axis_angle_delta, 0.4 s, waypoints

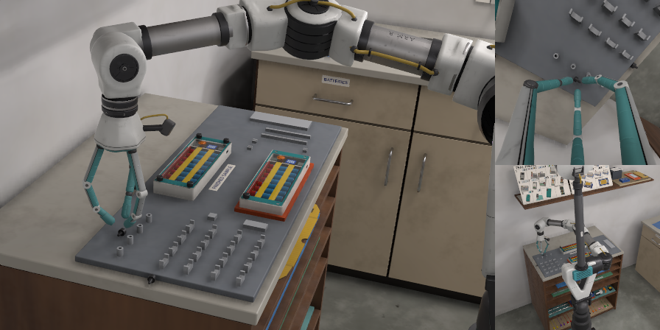R 681 67 51, -1 -1 -100, -8 100 -1, 22, tips 0 -18 199, 15 9 199, -15 9 199. Base. Camera 109 1169 757, 27 -86 -43, -94 -33 7

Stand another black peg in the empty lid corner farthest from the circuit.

position: 0.1 -1.0 -1.7; rotation: 0.66 -0.20 -0.73 1.0; gripper: 2.2; thumb: 0.0 0.0 0.0; index: 0.0 0.0 0.0; middle: 0.0 0.0 0.0
base: 0.0 0.0 0.0
